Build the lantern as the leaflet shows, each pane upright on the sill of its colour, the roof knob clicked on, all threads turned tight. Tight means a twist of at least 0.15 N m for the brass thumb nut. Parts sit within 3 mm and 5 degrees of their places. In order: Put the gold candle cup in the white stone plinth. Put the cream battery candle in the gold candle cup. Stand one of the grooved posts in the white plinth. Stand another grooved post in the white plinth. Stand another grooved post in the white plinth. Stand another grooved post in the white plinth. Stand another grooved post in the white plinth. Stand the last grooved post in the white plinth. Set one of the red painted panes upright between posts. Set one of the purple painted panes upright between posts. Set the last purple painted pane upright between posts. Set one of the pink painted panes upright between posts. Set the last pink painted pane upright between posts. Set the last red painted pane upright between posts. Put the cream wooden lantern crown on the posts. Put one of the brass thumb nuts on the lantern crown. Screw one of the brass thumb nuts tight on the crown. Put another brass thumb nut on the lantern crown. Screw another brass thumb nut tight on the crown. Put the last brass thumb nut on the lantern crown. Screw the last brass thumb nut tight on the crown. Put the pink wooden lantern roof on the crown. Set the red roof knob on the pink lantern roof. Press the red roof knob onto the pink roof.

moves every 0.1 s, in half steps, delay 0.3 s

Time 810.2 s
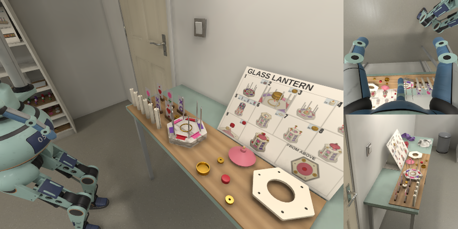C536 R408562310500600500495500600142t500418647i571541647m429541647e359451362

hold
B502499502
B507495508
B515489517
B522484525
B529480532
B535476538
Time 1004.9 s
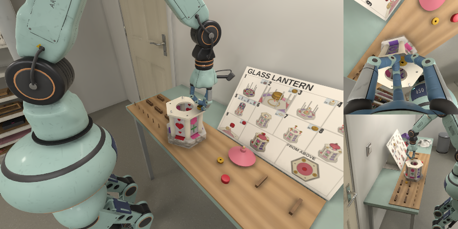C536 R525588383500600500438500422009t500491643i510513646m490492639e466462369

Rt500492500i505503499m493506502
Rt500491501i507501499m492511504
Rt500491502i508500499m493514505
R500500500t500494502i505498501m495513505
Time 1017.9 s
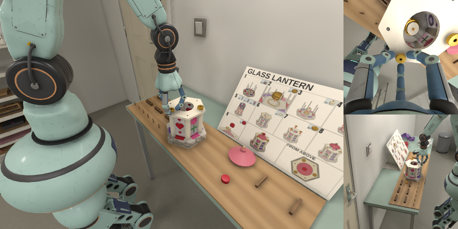C536 R494587380500600500583500444031t500476647i520512646m480511647e448452367

R500500500500384500500
R500500500500380500500
R500500500500380500500
R500500500500384500500
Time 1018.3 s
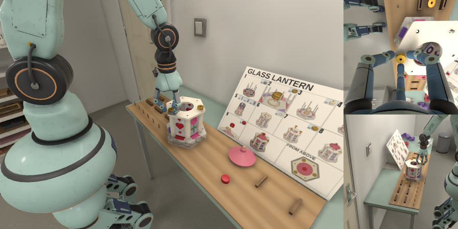C536 R494587380500600500598500519031t500476647i520512646m480511647e448452367

R500500500500382500500
R500500500500382500500
R500500500500382500500
R500500500500382500500
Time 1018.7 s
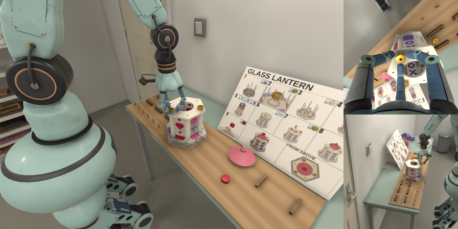C536 R494587380500600500536500593031t500476647i520512646m480511647e448452367

R500500500499382498500
R500500500499382498500
R500500500500382500500t500505500i496498500m504497500
R500500500498382501500
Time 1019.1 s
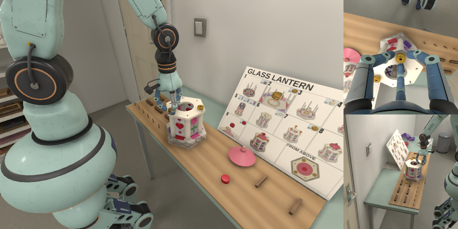C536 R494587379500600500449499586031t500476647i520512646m480511647e448452367

R500500500499392498500t500505500i496498500m505498500
R500500500500430500500t500505500i496498500m505498500
Rt500505500i496498500m501500500
Rt500502499i498498499m504498498
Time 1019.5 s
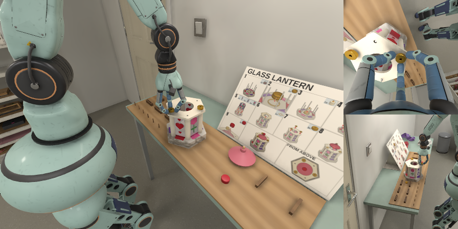C536 R494587379500600500403500525025t500480647i518511646m482510647e448452367

Rt500507496i492494495m511495494
R500502500500508500500t500509495i489492494m514493493
R500502500500550500500i490493494
R500500500500594500500
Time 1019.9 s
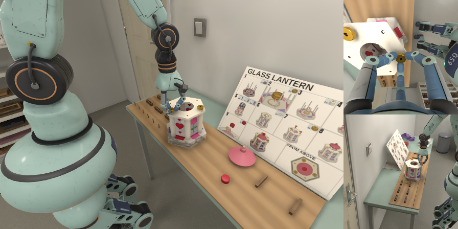C536 R494587379500600500400499494021t500482647i516510647m483509647e448452367

R499500498500614500500t500509496i489494494m512492493
R499500498500618500500t500511495i487493493m514491492
R499500498500618500500t500512494i485492492m515490491
R499500498500618500500m516490491
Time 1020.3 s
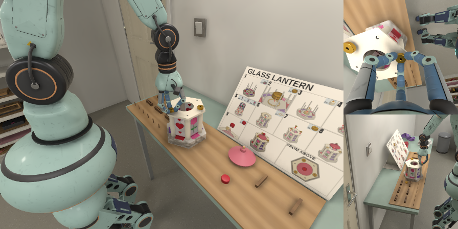C536 R494587380500600500405500530019t500483646i515509646m485509646e448452367

R500500500500618500500t500512494
R500500500500618500500
R498500501500618500500
R498500501500618500500
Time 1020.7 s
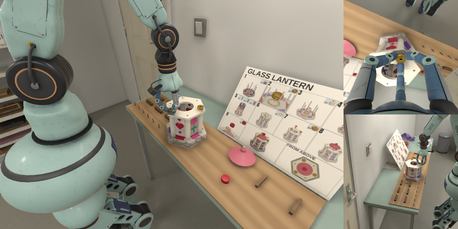C536 R494587379500600500475500597018t500483646i515509646m485508646e448452367

R500500500500618500500
R500500500500618500500
R498500501502618499500
R498500501502618499500
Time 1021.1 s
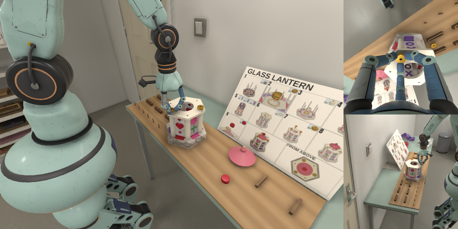C536 R494587379500600499561500579018t500483646i515509646m485508646e448452367

R500500500500618500500
R501500502500618500500
R501500502502620499500
R500500500502618499500
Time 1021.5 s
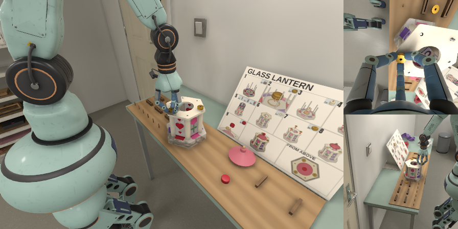C536 R494587379500600500600500502018t500483646i515509646m485508646e448452367

R501500502500618500500
R501500502500618500500
R502500499500618500500
R502500499500618500500
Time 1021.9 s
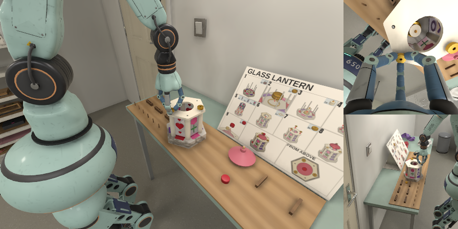C536 R494587379500600500564500423018t500483646i515509646m485508646e448452367

R503500501500620500500
R502500499500618500500t500509496i488494494m512494494
R502500499500618500500t500503499i496498498m504498498
R502500499499602498500t500499500i501500500m499500500
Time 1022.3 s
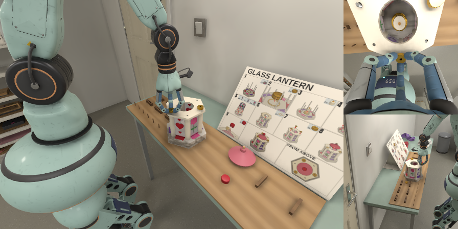C536 R494587379499600500491500400018t500483646i515509646m485508646e448452367

R500500500499518498500t500497500i503501500m497501500
R500500500500430500500t500496500i504502500m497501500
R500500500500390500500
R500500500500384500500m498502500
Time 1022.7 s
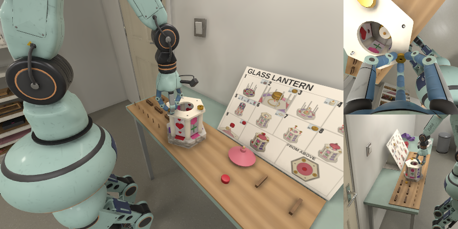C536 R494587379500600500418500442022t500482646i516510646m483509647e448452367

R500500500500382500500t500499500
R500500500500380500500t500499500
R500500500500382500500t500499500m499501500
R500500500500382500500t500499500
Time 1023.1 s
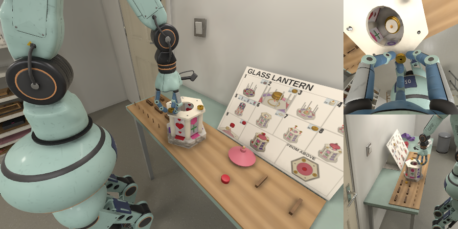C536 R494587380500600500474500403028t500478646i519511646m481510647e448452367

R500500500500384500500i501500500
R499500498500382500500
R499500498500382500500
R500500500498382501500
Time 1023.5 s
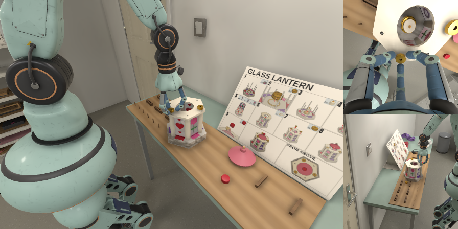C536 R494587380500600500568500427030t500477646i520511646m480511647e448452367

R501500502498382501500
R501500502500382500500
R500500500500382500500
R499500498500382500500
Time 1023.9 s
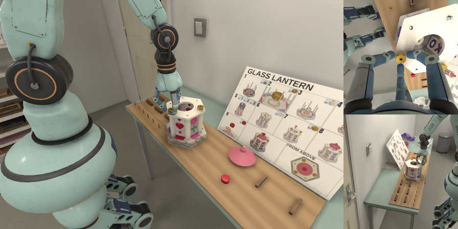C536 R494587379500600500600500508031t500477646i520511646m479511647e448452367

R500500500500380500500
R500500500500382500500
R500500500500382500500
R500500500500382500500
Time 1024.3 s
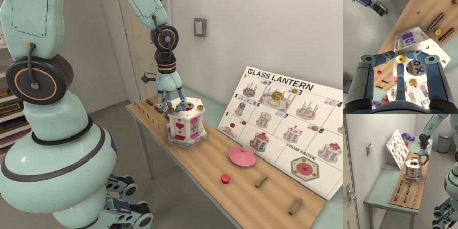C536 R494587379500600500556500583031t500477646i520511646m479511647e448452367

R500500500500382500500
R500500500499384498500
R500500500499382498500
R500500500500380500500t500504500i496498500m505498500
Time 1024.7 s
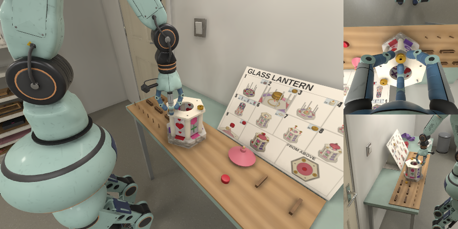C536 R494587379500600500469499595031t500477646i520511646m479511647e448452367

R500500500498382501500
R500500500500392500500t500505500m505498500
R500500500500432500500t500505500i496498500m505497500
R500500500500476500500i499499500
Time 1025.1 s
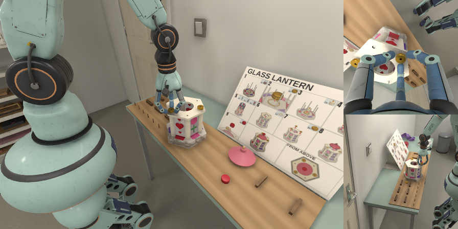C536 R494587379500600500411500545029t500478646i520511646m480511647e448452367

R500500500t500502499i497498499m504498498
Rt500507496i491494495m510495494
R500500500499510498500t500512494i485491492m516491491
R500500500500550500500t500513494i485490491m517491490
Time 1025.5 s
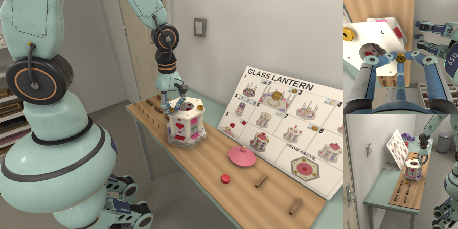C536 R494587380499600500400499494021t500482647i517510647m484509648e448452367

R500500500500594500500t500512494
R500500500500614500500i486492492m514490491
R500500500500618500500m514489491
R499500498500618500500
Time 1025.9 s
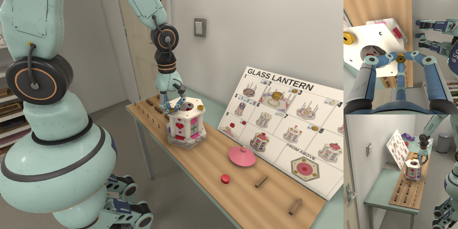C536 R494587380500600500402500520018t500483646i515508646m486510646e448452367

R499498498500620500500
R499498498500618500500
R500500500500618500500
R500500500500616500500
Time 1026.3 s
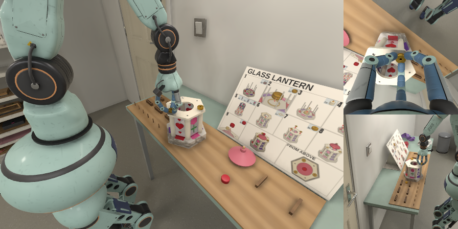C536 R494587380500600500445500584018t500483646i515508646m486510646e448452367

R499498498500616500500i485492492m513488491
R500498500502618499500
R500500500502618499500
R499500498500618500500
